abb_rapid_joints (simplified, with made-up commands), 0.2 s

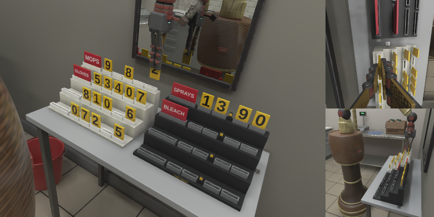R joints -14 36 28 70 1 44 -93, 698 168 1013, 1 2 -100, -96 -27 -2, 5. Torso joints 389. Base. Camera 131 -399 1272, 65 58 -49, 71 -69 13
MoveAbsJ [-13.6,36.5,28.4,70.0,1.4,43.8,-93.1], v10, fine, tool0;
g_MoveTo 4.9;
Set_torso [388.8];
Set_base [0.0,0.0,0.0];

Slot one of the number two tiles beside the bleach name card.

MoveAbsJ [-10.5,34.1,27.8,71.2,1.4,46.1,-95.7], v300, fine, tool0;
g_MoveTo 0.0;
